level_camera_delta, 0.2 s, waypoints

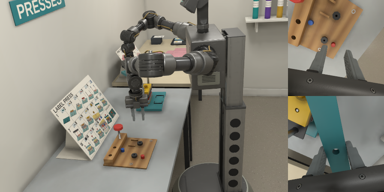R -166 792 2037, -1 100 1, -86 0 -51, 40. L -101 767 1373, 0 100 0, 100 0 1, 36. Base. Camera 1759, -4 43 90, 100 9 0

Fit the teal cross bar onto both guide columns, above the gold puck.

R539459470499532499460 L501500500500500500500 B500500500
